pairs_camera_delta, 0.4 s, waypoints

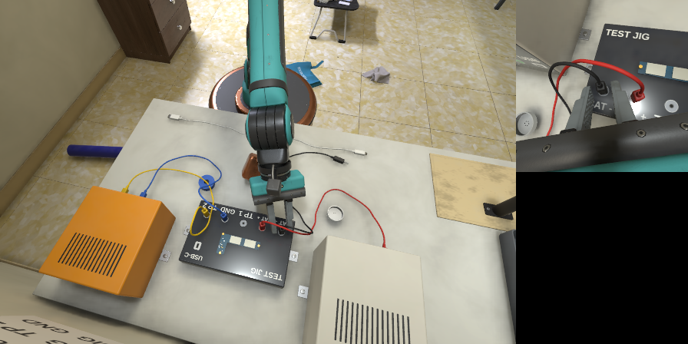R 53 122 564, 13 93 33, -98 17 -9, 26. Camera 607, -1 -49 -87

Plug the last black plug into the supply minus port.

position x=-2 y=-23 z=-15 rotation rx=+0.1 ry=-0.3 rz=-0.4
